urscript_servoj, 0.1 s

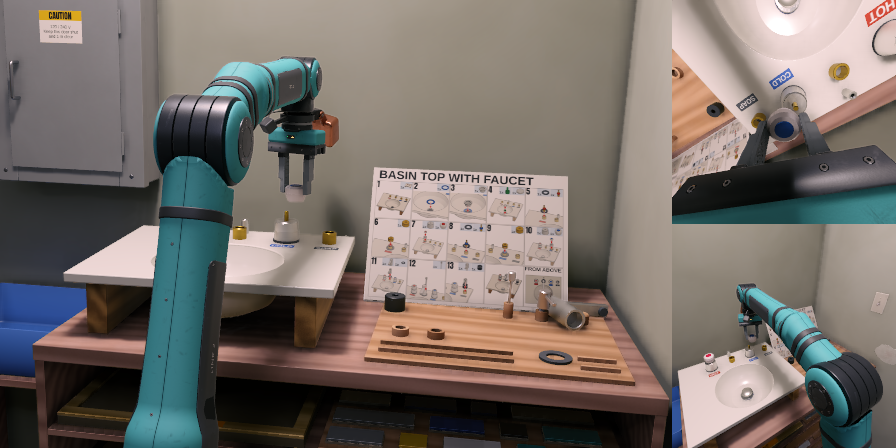R joints 12 12 75 0 93 16, 764 -143 1056, 0 0 -100, 46 89 0, 42. Base. Camera -841 -192 1328, 98 -2 -21, -2 -100 3
servoj([0.2021, 0.2112, 1.3109, 0.0016, 1.6176, 0.2791])
rq_move(157)
set_base([0.000, 0.000, 0.0000])

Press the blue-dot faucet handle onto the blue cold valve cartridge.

servoj([0.1766, 0.2157, 1.3273, 0.0067, 1.5954, 0.3052])
rq_move(178)
set_base([0.000, 0.000, 0.0002])
